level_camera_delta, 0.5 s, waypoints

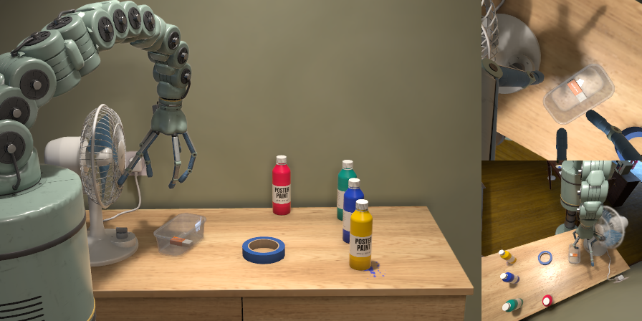R -214 640 1736, -12 99 6, 89 13 -44, 72, tips 0 -47 192, 138 -45 165, 24 32 192, -23 32 192, -138 -45 165. Camera 1654, -1 32 95, 100 2 0

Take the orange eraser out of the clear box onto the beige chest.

R500504505501500500493t500508499i500500501m499499500r501499500l500500501
